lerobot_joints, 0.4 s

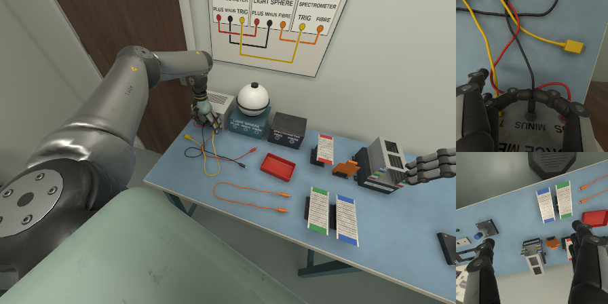R joints -36 141 51 107 -79 38 57, 495 -260 1170, 0 0 -100, 0 100 0, 126, tips 0 -75 145, 23 74 147, 0 74 147, -23 74 147. L joints 96 42 -127 49 -73 30 18, 588 491 893, -11 -9 -99, -19 98 -7, 0, tips 0 11 129, 23 -78 145, 0 -7 131, -23 -78 145. Torso joints 756. Base. Head 33 51. Camera 119 42 1476, 52 34 -78, 55 -84 0
{"right_j1.pos": -35.9, "right_j2.pos": 141.0, "right_j3.pos": 51.2, "right_j4.pos": 106.8, "right_j5.pos": -78.7, "right_j6.pos": 37.6, "right_j7.pos": 57.5, "right_grip.pos": 100, "right_thumb_x.pos": 0.0, "right_thumb_y.pos": -75.3, "right_thumb_z.pos": 145.1, "right_index_x.pos": 23.0, "right_index_y.pos": 73.6, "right_index_z.pos": 146.7, "right_middle_x.pos": 0.0, "right_middle_y.pos": 73.6, "right_middle_z.pos": 146.7, "right_ring_x.pos": -23.0, "right_ring_y.pos": 73.6, "right_ring_z.pos": 146.7, "left_j1.pos": 96.1, "left_j2.pos": 42.3, "left_j3.pos": -126.5, "left_j4.pos": 48.8, "left_j5.pos": -73.4, "left_j6.pos": 30.1, "left_j7.pos": 17.9, "left_grip.pos": 0, "left_thumb_x.pos": 0.0, "left_thumb_y.pos": 10.6, "left_thumb_z.pos": 128.7, "left_index_x.pos": 23.0, "left_index_y.pos": -77.9, "left_index_z.pos": 144.8, "left_middle_x.pos": 0.0, "left_middle_y.pos": -6.7, "left_middle_z.pos": 130.9, "left_ring_x.pos": -23.0, "left_ring_y.pos": -78.2, "left_ring_z.pos": 144.5, "t1.pos": 755.8, "forward.pos": 0.0, "left.pos": 0.0, "turn_left.pos": 0.0, "pan.pos": 33.1, "tilt.pos": 51.1}

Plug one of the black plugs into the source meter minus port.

{"right_j1.pos": -36.0, "right_j2.pos": 141.1, "right_j3.pos": 51.2, "right_j4.pos": 106.8, "right_j5.pos": -78.7, "right_j6.pos": 37.6, "right_j7.pos": 57.5, "right_grip.pos": 100, "right_thumb_x.pos": 0.0, "right_thumb_y.pos": -75.3, "right_thumb_z.pos": 145.1, "right_index_x.pos": 23.0, "right_index_y.pos": 73.6, "right_index_z.pos": 146.8, "right_middle_x.pos": 0.0, "right_middle_y.pos": 73.6, "right_middle_z.pos": 146.8, "right_ring_x.pos": -23.0, "right_ring_y.pos": 73.6, "right_ring_z.pos": 146.8, "left_j1.pos": 96.0, "left_j2.pos": 41.5, "left_j3.pos": -126.9, "left_j4.pos": 47.5, "left_j5.pos": -73.4, "left_j6.pos": 30.9, "left_j7.pos": 17.4, "left_grip.pos": 0, "left_thumb_x.pos": 0.0, "left_thumb_y.pos": 2.8, "left_thumb_z.pos": 123.8, "left_index_x.pos": 23.0, "left_index_y.pos": -77.7, "left_index_z.pos": 144.6, "left_middle_x.pos": 0.0, "left_middle_y.pos": 5.3, "left_middle_z.pos": 122.7, "left_ring_x.pos": -23.0, "left_ring_y.pos": -77.8, "left_ring_z.pos": 144.7, "t1.pos": 755.8, "forward.pos": 0.0, "left.pos": 0.0, "turn_left.pos": 0.0, "pan.pos": 33.1, "tilt.pos": 51.1}
